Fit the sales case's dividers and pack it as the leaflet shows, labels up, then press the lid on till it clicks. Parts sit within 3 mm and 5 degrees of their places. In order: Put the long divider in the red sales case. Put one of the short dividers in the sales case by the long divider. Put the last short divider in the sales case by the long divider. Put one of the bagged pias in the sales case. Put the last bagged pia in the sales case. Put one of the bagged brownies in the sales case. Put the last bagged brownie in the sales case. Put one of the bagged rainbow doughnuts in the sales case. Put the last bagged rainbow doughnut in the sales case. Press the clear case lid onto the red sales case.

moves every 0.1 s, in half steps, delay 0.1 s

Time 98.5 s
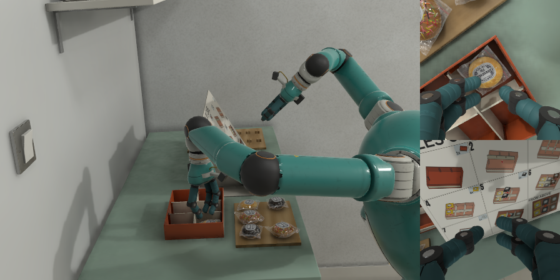C518 R539618654434571524535500594015t500484645i512516647m488515647e612587705 L485661567500600499438499421022t500520646i512481647m488481647e520609502

L500498500
L500490500
L502480501502502501500t500504500i500496500m500496500
L508474507502510501500t500512500i500488500m500488500
L515476513500518500500t500520500i500480500m500480500
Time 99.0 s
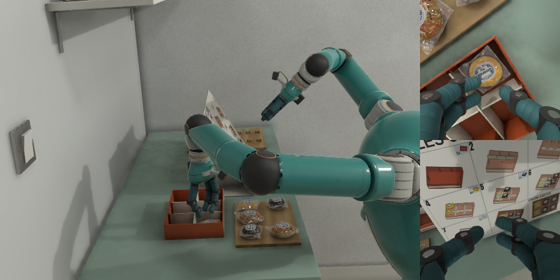C518 R539618654434571524535500594015t500484645i512516647m488515647e612587705 L485659568499600500438500422022t500520646i512481647m488481647e520608502

L523486522498526499500m500482500
L527496526500532500500
L530500529500536500500
L530500529500536500500
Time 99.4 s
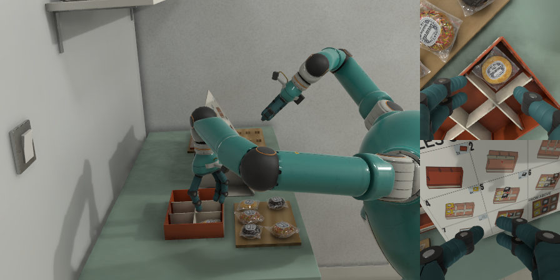C518 R539618654434571524535500594015t500484645i512516647m488515647e612587705 L490656572500600500425500434059t500539646i512463647m488463647e520607504

L530498529500534500500
L532498527500534500500
L532500527500536500500
L530500529500536500500
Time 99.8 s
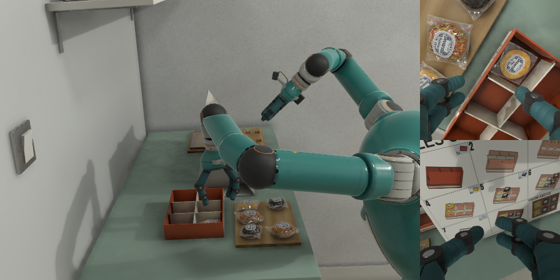C518 R539618654434571524535500594015t500484645i512516647m488515647e612587705 L497656578500600500410500456062t500540646i512461647m488461647e519607507

L530498529500536500500
L530498529500536500500
L530498529500534500500
L530500529500534500500e498494524
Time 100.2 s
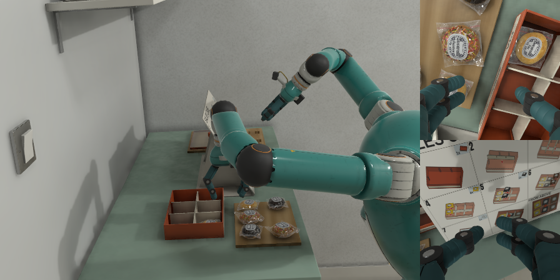C518 R539618654434571524535500594015t500484645i512516647m488515647e612587705 L503655584500600501402500482062t500540646i512461647m488461647e518608511

L530500529500534500500
L532500527500536500500
L529498528500536500500
L529498528500534500500
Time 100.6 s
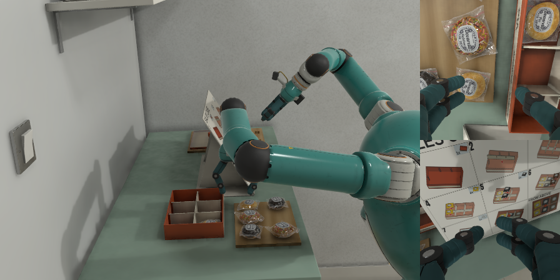C518 R539618654434571524535500594015t500484645i512516647m488515647e612587705 L510655590500600501400500508062t500540646i512461647m488461647e518607517

L526500525500528500500
L523500520500524500500
L515500513500518500500
L509500508500512500500
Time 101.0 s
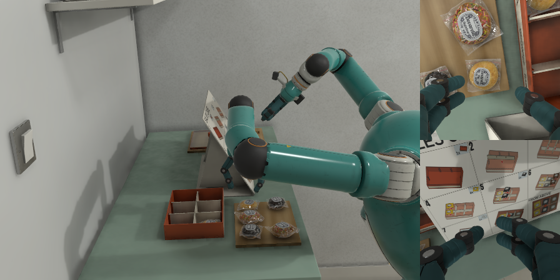C518 R539618654434571524535500594015t500484645i512516647m488515647e612587705 L516655596500600500405500530062t500540646i512461647m488461647e517607521

L505500504
hold
hold
hold
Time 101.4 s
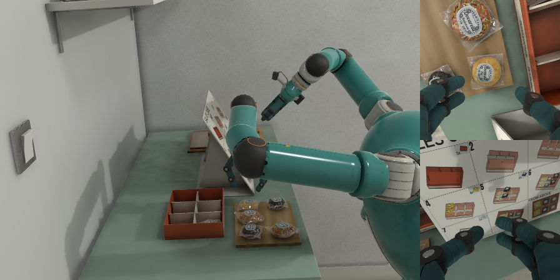C518 R539618654434571524535500594015t500484645i512516647m488515647e612587705 L517655597500600501406500535062t500540646i512461647m488461647e517607523

L497508497
L497518495
L499530492
L498540490498498499500
L498546493
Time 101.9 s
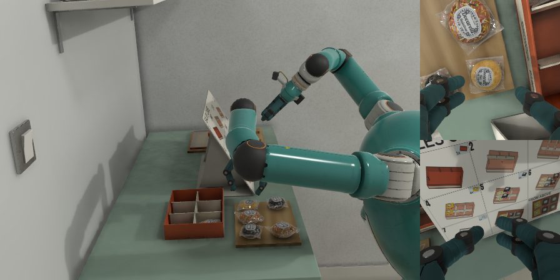C518 R539618654434571524535500594015t500484645i512516647m488515647e612587705 L517659596500600500406500535062t500540646i512461647m488461647e517609521

L498544496
L501534498
L500522500
L500512500
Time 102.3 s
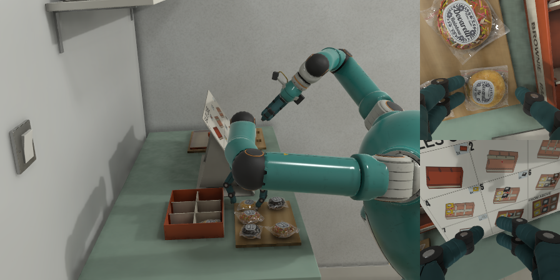C518 R539618654434571524535500594015t500484645i512516647m488515647e612587705 L516667595500600500406500534062t500540646i512461647m488461647e516614520

hold
hold
hold
L500502500
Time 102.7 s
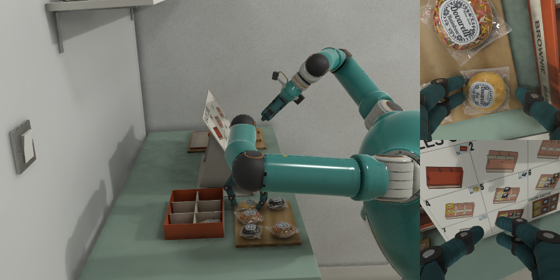C518 R539618654434571524535500594015t500484645i512516647m488515647e612587705 L517669595500600500406500534062t500540646i512461647m488461647e516615520

L502506501502500501500
L502508501i500499500
L500508500
L500508500
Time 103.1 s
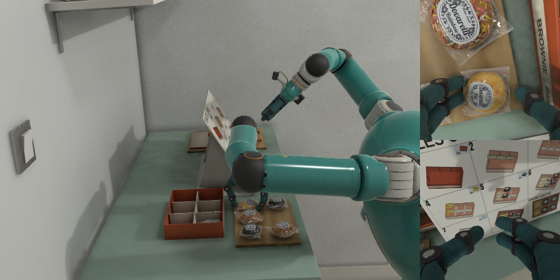C518 R539618654434571524535500594015t500484645i512516647m488515647e612587705 L517670595500600500406500534063t500540646i512460647m488461647e516615520

L500500500
hold
hold
hold
Li500501500
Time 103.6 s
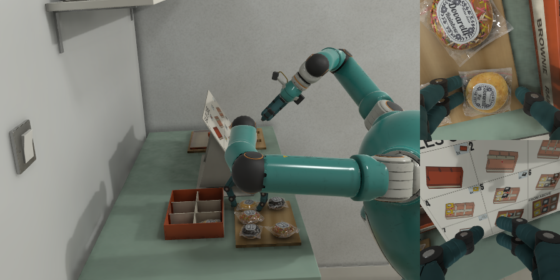C518 R539618654434571524535500594015t500484645i512516647m488515647e612587705 L517670595500600500406500534063t500540646i512460647m488460647e516615520

hold
Lt500499500m500501500
L504500498t500497500i500502500m500502500
L507500498
L504500498m500502500
Lt500498500i500502500m500502500
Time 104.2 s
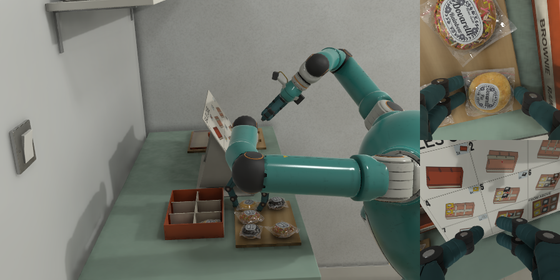C518 R539618654434571524535500594015t500484645i512516647m488515647e612587705 L518670594500600500406500534059t500538646i512462647m488462647e516615520

Lt500498500i500502500m500502500
Li500502500m500502500
Lt500498500i500502500m500503500
Lt500498500i500502500
Lt500498500i500502500
Lt500497500i500503500m500502500
Lm500502500
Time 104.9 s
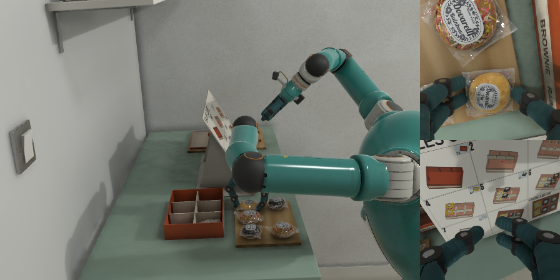C518 R539618654434571524535500594015t500484645i512516647m488515647e612587705 L517670594500600500406500534053t500535646i512465647m488465647e516615520

Lt500497499m500503499
Li500503499
Li500503500m500503500
Lt500498500
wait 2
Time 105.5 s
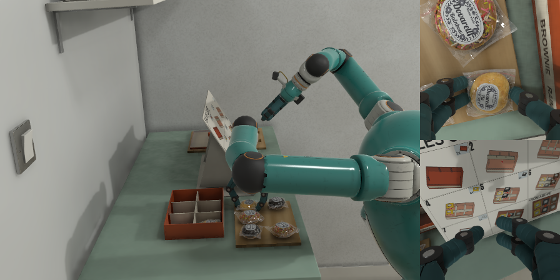C518 R539618654434571524535500594015t500484645i512516647m488515647e612587705 L517670594500600500406500534047t500532645i512468647m488468647e516615520

Lt500498500i500502500m500502500
hold
Lt500498500
Lt500498500i500502500
L500496500m500502500
L500486500t500498500i500503500
L500476500t500497499
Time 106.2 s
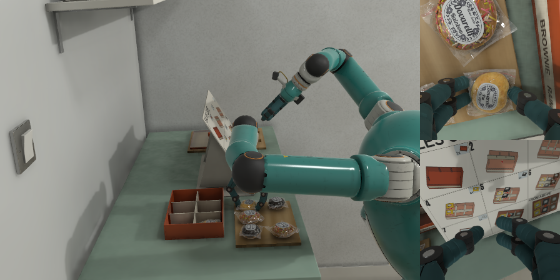C518 R539618654434571524535500594015t500484645i512516647m488515647e612587705 L518669594500600500406500534044t500531646i512469647m488470647e516615520

L500466500m500502499
L498456499
L495444496t500498500
L479442490500494500500m500502500
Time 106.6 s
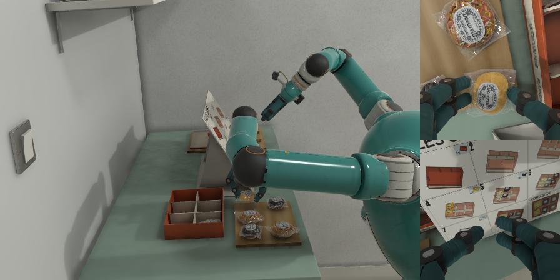C518 R539618654434571524535500594015t500484645i512516647m488515647e612587705 L517661594500600501406500534042t500529645i512470647m488471646e517612520

L451462474500484500500
L425484459498478499500
L411498453498474499500i500502500
L410502451499472502500
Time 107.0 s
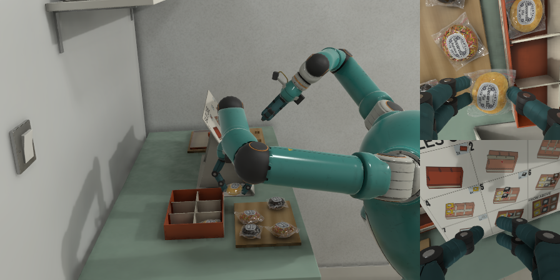C518 R539618654434571524535500594015t500484645i512516647m488515647e612587705 L505654588500600500403500522042t500529645i512470647m488471647e518608516

L408504450500472503500
L410504451502474501500t500497500
L410504451500474500500i500502499
L413504454499474502500
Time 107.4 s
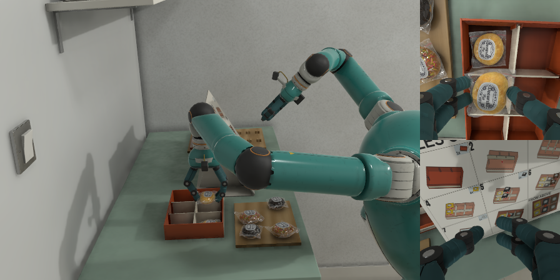C518 R539618654434571524535500594015t500484645i512516647m488515647e612587705 L486655577500600500400500502041t500529646i512470647m488471647e518610511

L423502460499478502500i500503499m500503499
L439502466499482502500m500503500
L460500479502488501500
L476500488502492501500
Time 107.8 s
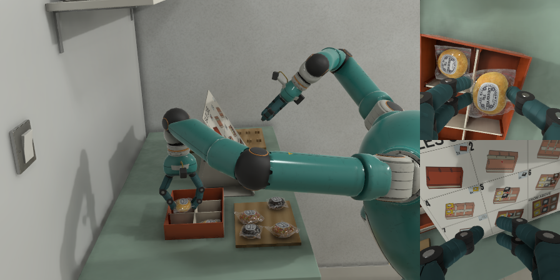C518 R539618654434571524535500594015t500484645i512516647m488515647e612587705 L471656569501600499401501486040t500529646i512471646m488472646e518610513

L488500495499496502500t500497499
hold
hold
hold
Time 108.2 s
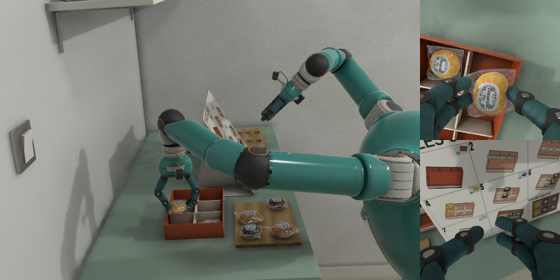C518 R539618654434571524535500594015t500484645i512516647m488515647e612587705 L468656568500600499401500484039t500528645i512472646m488472647e517610514

L500510500
L500520500502500501500
L498524499
L498522499
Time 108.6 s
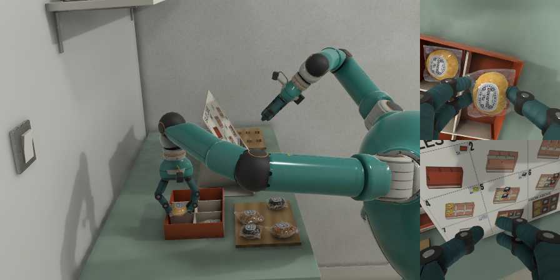C518 R539618654434571524535500594015t500484645i512516647m488515647e612587705 L468659568499600500401499484039t500528645i512472646m488472647e517611513

L500514500
Li500502500
L500498500t500503500i500498500m500497500
L500496500t500511500i500490500m500490500
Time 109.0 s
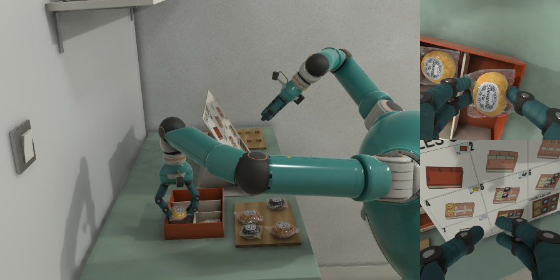C518 R539618654434571524535500594015t500484645i512516647m488515647e612587705 L468661568499600500401499484039t500528645i512472646m488472647e517613512

L500494500t500516500i500485500m500485500
L500492500t500515500i500486500m500486500
Lt500509500i500491500
Li500497500m500496500
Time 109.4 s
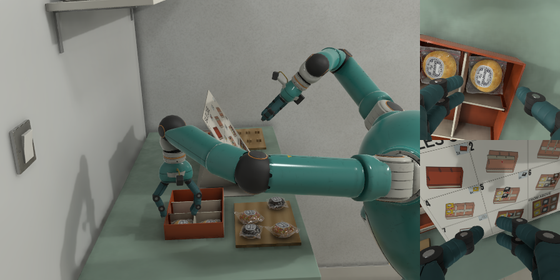C518 R539618654434571524535500594015t500484645i512516647m488515647e612587705 L468660568499600500401499484069t500544646i512458647m488458647e517612512

hold
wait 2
L506500500501500496500
L513498498504500490500
L524496494504500483500
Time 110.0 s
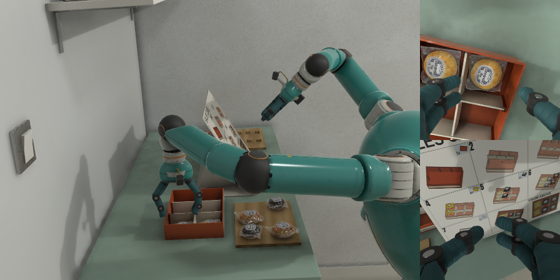C518 R539618654434571524535500594015t500484645i512516647m488515647e612587705 L469660568501600500401501484072t500545646i512456647m488456647e517612512

L532494491502500476500
L539492489503500469500
L543492490506500466500e499498502
L543492490506502466500e501496498
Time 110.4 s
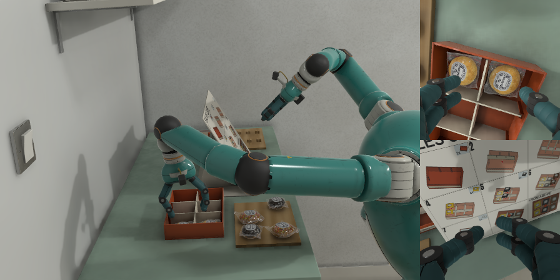C518 R539618654434571524535500594015t500484645i512516647m488515647e612587705 L476658566518598503403518484072t500545646i512456647m488456647e517613512

L539494489505502470500e500494497
L525514492503500479500
L514534496502498489500
L506542500
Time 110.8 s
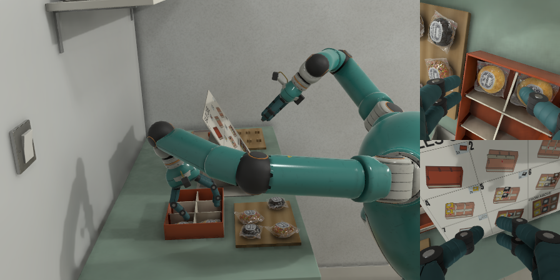C518 R539618654434571524535500594015t500484645i512516647m488515647e612587705 L484658564538592506409539486072t500545646i512456647m488456647e517613512

L499534502
L492520506
L488506508
L491494508
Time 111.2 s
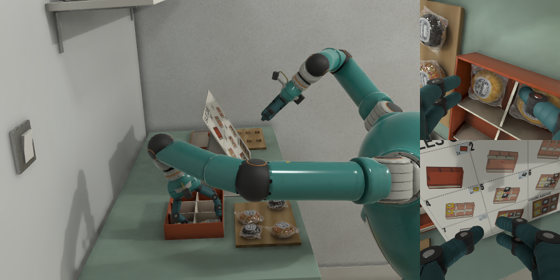C518 R539618654434571524535500594015t500484645i512516647m488515647e612587705 L484665565540591507410540485071t500545645i512456647m488456647e517616511

L495482503t500501500
L496466502
L493454502499500504500t500501500e502466513
L483468504497502516500e505464504
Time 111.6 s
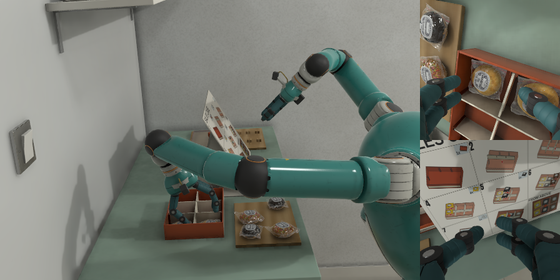C518 R539618654434571524535500594015t500484645i512516647m488515647e612587705 L482661565540591507410540485072t500545645i512456647m488456647e517615514

L472492505495500527500e505470497
L465508504494500532500
L459504504496500536500
L465508504495500533500
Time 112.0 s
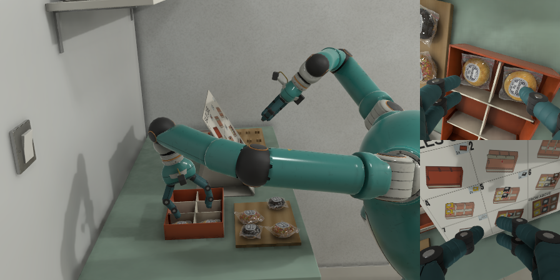C518 R539618654434571524535500594015t500484645i512516647m488515647e612586705 L477658566524597504404524485072t500545645i512456647m488456647e518608514

L472506505496500529500
L479504503497500521500
L486502501497498513500
hold
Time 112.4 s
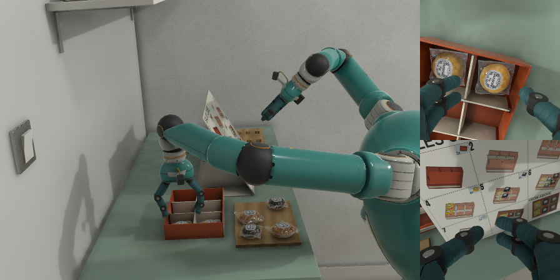C518 R539618654434571524535500594015t500484645i512516647m488515647e612586705 L470659567503600501401503484072t500545645i512456647m488456647e518607512

L499500502
hold
hold
L503490500
L509482502t500496500i500504500m500504500
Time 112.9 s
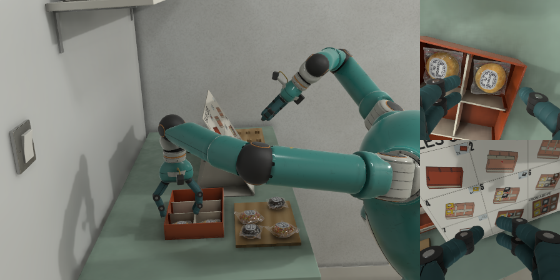C518 R539618654434571524535500594015t500484645i512516647m488515647e612586705 L469659567501600500401501484072t500545645i512456647m488456647e518607512

L531482511t500495500i500505500
L555488521t500495500i500505500m500504500
L577494530t500496500
L590498533t500489499i500509499m500509499
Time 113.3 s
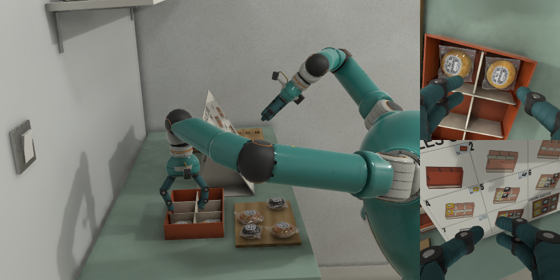C518 R539618654434571524535500594015t500484645i512516647m488515647e612586705 L475656570500600500401500484064t500541645i512460647m488459647e519605510

L596500535t500497500i500503500m500503500
L596498535501498498500t500502500i500499500m500500499
L596500535m500497500
L596500535
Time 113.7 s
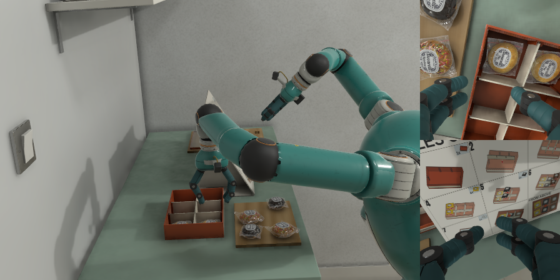C518 R539618654434571524535500594015t500484645i512516647m488515647e612586705 L495655577500600500401500483055t500536645i512464646m488464647e521603507

L598500537t500501500
L598500537498498499500e502478523
L596500535e501478530
L593500533
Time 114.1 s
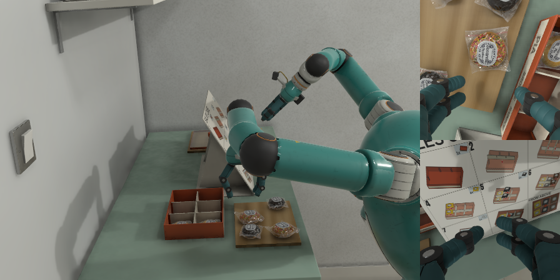C518 R539618654434571524535500594015t500484645i512516647m488515647e612587705 L516655585499600500402500482061t500540645i512462646m488462647e521600510

L583500529
L568500525
L550500519
L532500512
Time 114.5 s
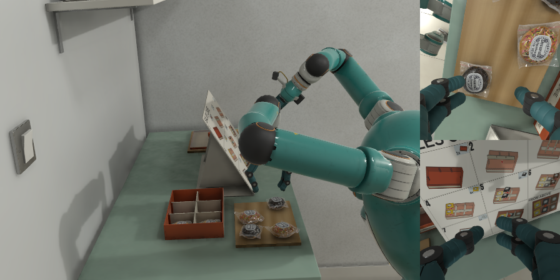C518 R539618654434571524535500594015t500484645i512516647m488515647e612586705 L534655591499600500402499482061t500540645i512462646m488462647e521597518

L513500506
hold
L500500500500498500500
hold
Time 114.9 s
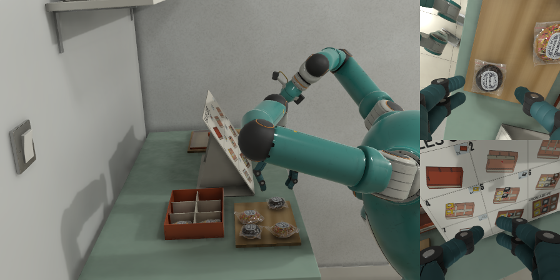C518 R539618654434571524535500594015t500484645i512516647m488515647e612586705 L539655593500600500402500482061t500540645i512462646m488462647e521596520

hold
L499510502
L499520502
L500532503500498500500
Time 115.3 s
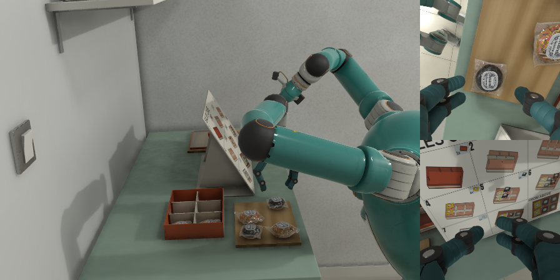C518 R539618654434571524535500594015t500484645i512516647m488515647e612586705 L538656593500600500402500481061t500540645i512462646m488462647e521597521

L499542504
L497544503
L499540502
L500532500
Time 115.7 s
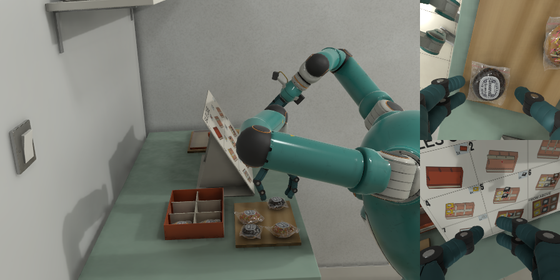C518 R539618654434571524535500594015t500484645i512516647m488515647e612586705 L538664594500600500402500480061t500540645i512462646m488462647e519601522

L500524500
hold
L500504500
hold
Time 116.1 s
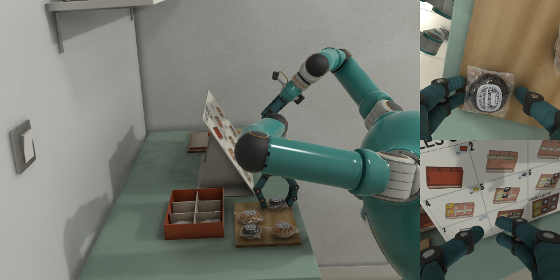C518 R539618654434571524535500594015t500484645i512516647m488515647e612586705 L538669594500600500402500480061t500540645i512462646m488462647e518604522

Lt500492500i500508500m500508500
Lt500488500i500512500m500512500
Lt500488500i500512500m500512500
Lt500498500i500502500m500502500
Lt500497500i500502500m500502500
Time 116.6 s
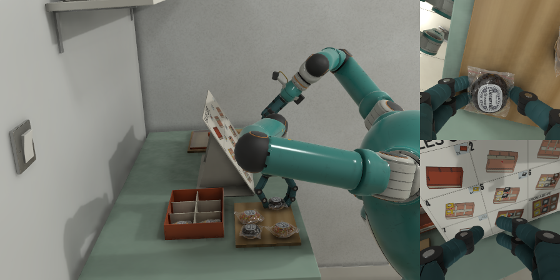C518 R539618654434571524535500594015t500484645i512516647m488515647e612586705 L538669594500600500402500480043t500530646i512471647m488470647e518604522

Lt500497499i500502499m500502499
hold
Li500502500
hold
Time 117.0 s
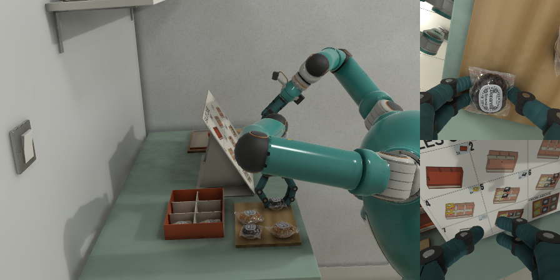C518 R539618654434571524535500594015t500484645i512516647m488515647e612586705 L538669594500600500402500480039t500528645i512472646m488472646e518604522

Lm500502500
hold
hold
hold
hold
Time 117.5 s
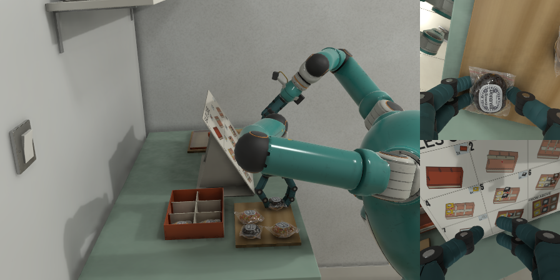C518 R539618654434571524535500594015t500484645i512516647m488515647e612586705 L538669594500600500402500480039t500528645i512472647m488472646e518604522

L500490500
L500480500
L500470500
L500462500
L498450499e510470495
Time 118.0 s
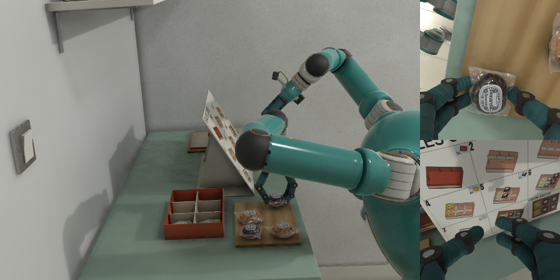C518 R539618654434571524535500594015t500484645i512516647m488515647e612586705 L538665594500600500402500480039t500528645i512472647m488472646e519602522

L491442498e511468491
L461454493500504500500e506486481
L431474488500508500500e502500476
L412492482498510499500
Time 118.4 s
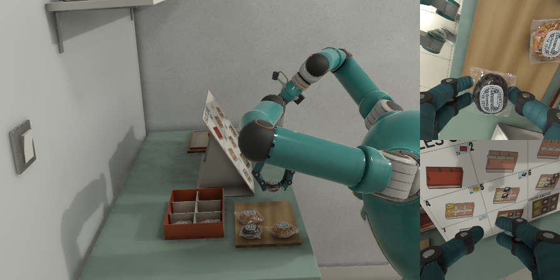C518 R539618654434571524535500594015t500484645i512516647m488515647e612586705 L535655593500600500402500481039t500528645i512472647m488472646e520597520

L405502481500510500500
L402506482500510500500
L401506480502510501500
L402506482500510503500
